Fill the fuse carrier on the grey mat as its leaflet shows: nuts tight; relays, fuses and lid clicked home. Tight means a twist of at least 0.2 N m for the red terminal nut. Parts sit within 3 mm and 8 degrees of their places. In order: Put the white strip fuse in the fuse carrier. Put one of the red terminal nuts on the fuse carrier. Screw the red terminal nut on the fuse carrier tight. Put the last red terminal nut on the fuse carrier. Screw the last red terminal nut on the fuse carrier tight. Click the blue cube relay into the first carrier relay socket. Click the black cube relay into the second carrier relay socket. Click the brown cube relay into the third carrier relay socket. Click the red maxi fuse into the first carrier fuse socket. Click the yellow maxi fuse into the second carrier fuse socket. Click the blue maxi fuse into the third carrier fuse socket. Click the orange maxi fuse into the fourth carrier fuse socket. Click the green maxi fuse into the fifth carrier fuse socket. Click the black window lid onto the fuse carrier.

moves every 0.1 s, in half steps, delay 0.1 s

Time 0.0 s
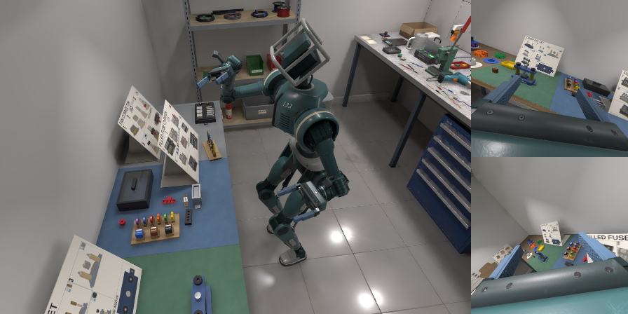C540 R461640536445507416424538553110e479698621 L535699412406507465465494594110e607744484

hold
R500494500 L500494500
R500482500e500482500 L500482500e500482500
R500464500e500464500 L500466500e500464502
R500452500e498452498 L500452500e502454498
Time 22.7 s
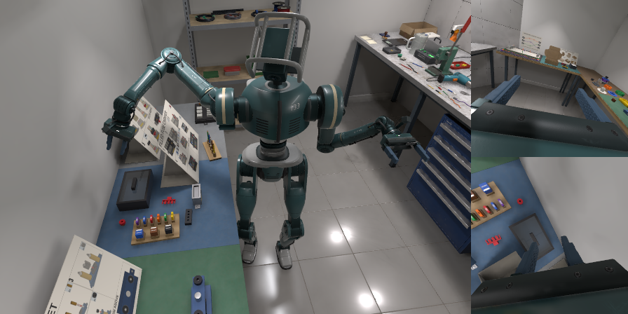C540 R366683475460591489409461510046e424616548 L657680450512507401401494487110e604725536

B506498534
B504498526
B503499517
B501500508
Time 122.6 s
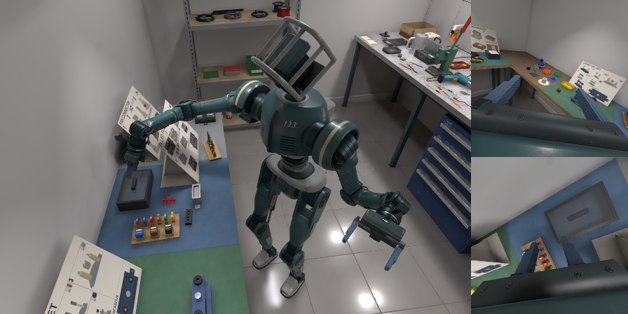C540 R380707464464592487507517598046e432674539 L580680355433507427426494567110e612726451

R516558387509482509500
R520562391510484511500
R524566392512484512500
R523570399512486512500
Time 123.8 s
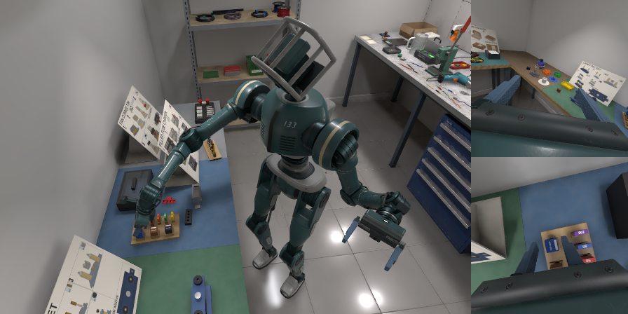C540 R388740421454588492483500599046e443683494 L580680354433507427426494567110e612726451

R500502500
R502516501
R502530501
R502538501500502500500
R501534503
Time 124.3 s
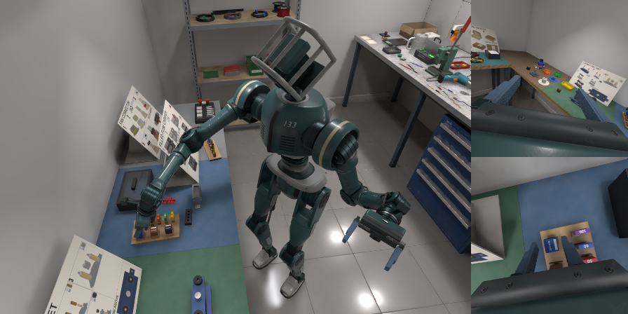C540 R388743421454589492483500599046e443684493 L580680354433507427426494567110e612726451

R501520503
hold
R501500498
R500500500500500500473
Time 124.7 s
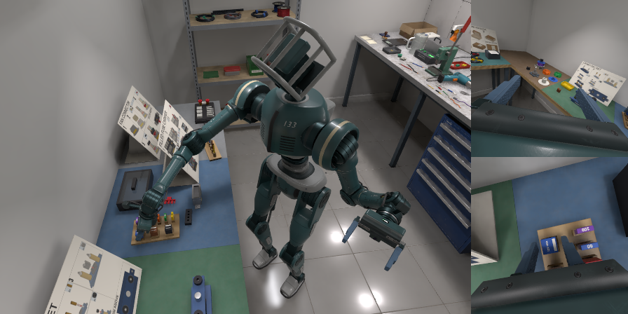C540 R388748421454588492484500599046e444686493 L580680354433507427426494567110e612726451

hold
hold
hold
hold
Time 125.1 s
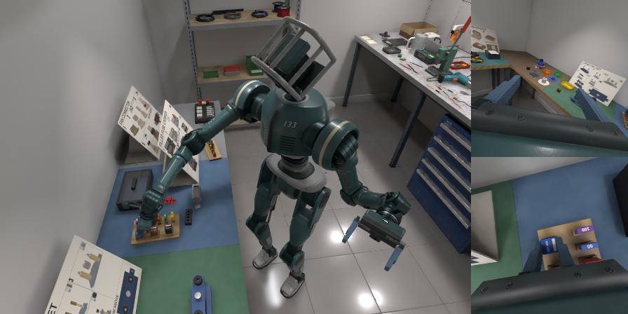C540 R388748421454588492484500599027e444686493 L580680354433507427426494567110e612726451

hold
R500500500500500500492
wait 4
R502478501
R505456504498500499500
R515434520493504497500
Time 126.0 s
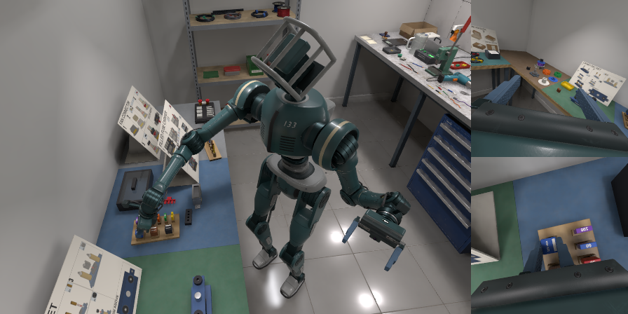C540 R389745421454588492484500599027e444686493 L580680354433507427426494567110e612726451

R530424540490508493500
R547418561485512489500
R561422575482516486500
R566426587481518485500
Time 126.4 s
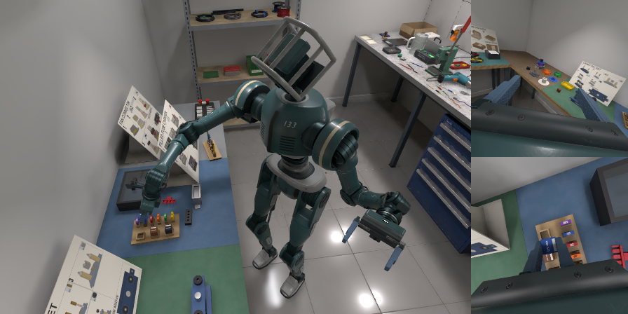C540 R396729431458590487490510599027e437684508 L580680354433507427426494567110e612726451

R569430590479518484500
R569436595480520482500
R568442598482522481500
R563448605487522481500
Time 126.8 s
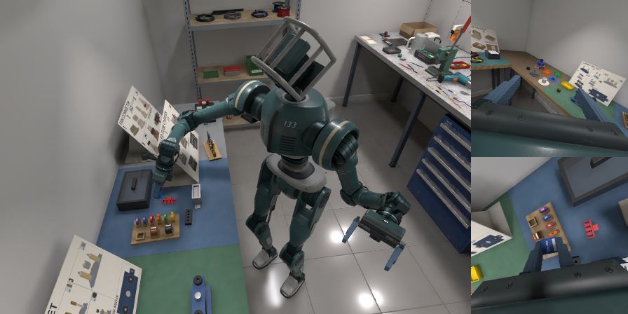C540 R411715450466591478506525597027e434683532 L580680354432507427426494567110e612726451

R558452611488522482500
R550460619491524481500
R543466624495526482500
R537470628498526484500
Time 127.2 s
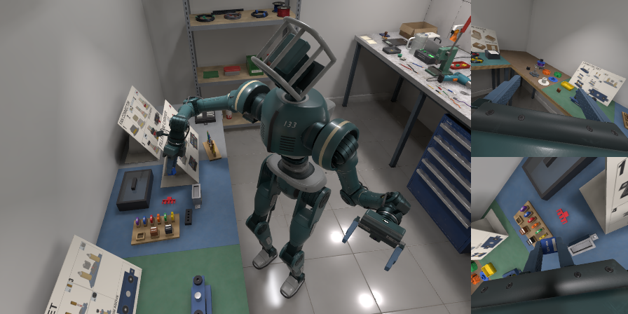C540 R422705474473593476525531592027e438677555 L580680354432507427426494567110e612726451

R532474630501526483500
R525482630503526484500
R520486632504528486500e609350604
R515488634508528488500e621362578
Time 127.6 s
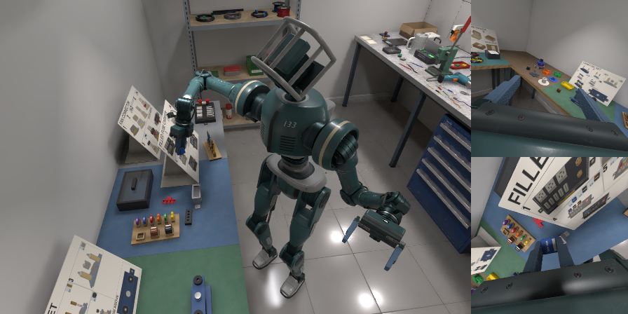C540 R428701501479596481545526585027e452655582 L580680355433507427426494567110e612726451

R511492636509528489500e624388556
R508498639511528490500e618414535
R504500638512528492500
R503502640514528493500e594458516
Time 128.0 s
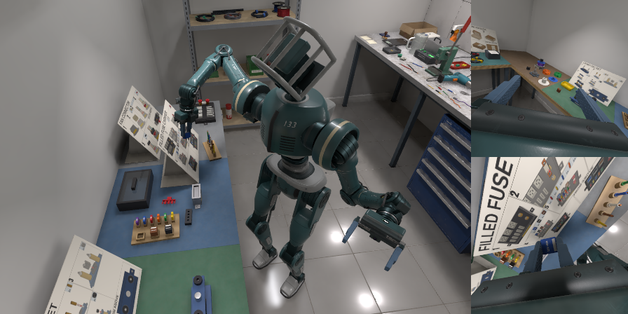C540 R431699530484598491564517575027e477630595 L580680354433507427426494567110e612726451

R503504640514528493500e579474509
R501508641516528494500e567480506
R502512639517526497500e555480500
R502516639517526497500e543482497
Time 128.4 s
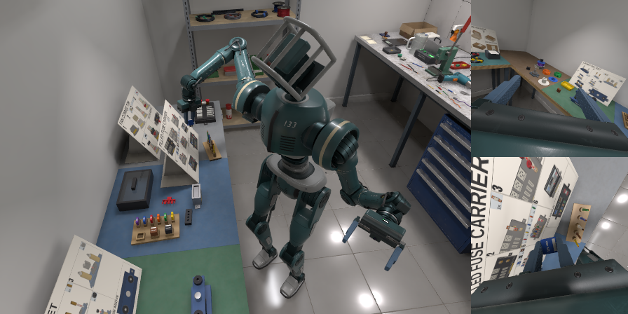C540 R432701559488599504578507562027e495624597 L580680354433507427426494567110e612726451

R500518638516526498500e530486496
R498524637518526499500e517492497
R499528635520526500500e504498500
R497536634519526502500
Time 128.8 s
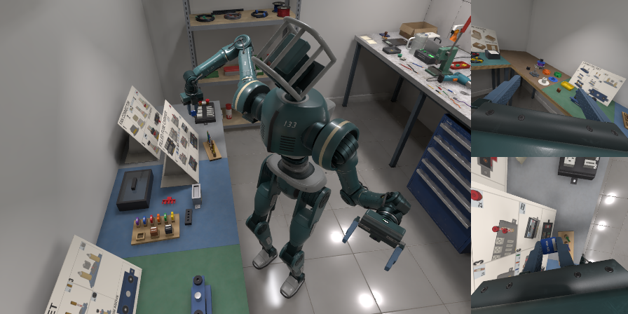C540 R432705588491598518589500546027e503621597 L580680354433507427426494567110e612726451

R494540631518524504500e480502500
R493548628518522504500e470506500
R492552626519522506500
R491558623519522506500
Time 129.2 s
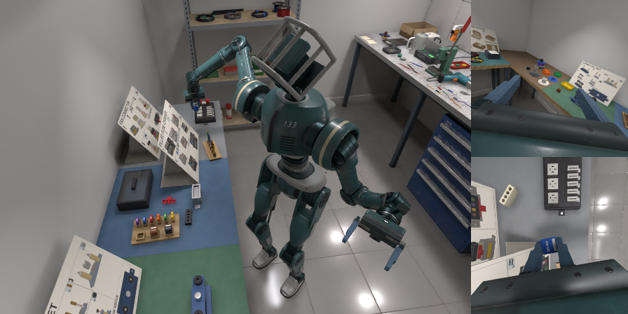C540 R431714615494595531595497530027e500622597 L580680354433507427426494567110e612726451

R493562619518520508500
R491568608516516507500
R490568590515514507500
R492560562511510505500
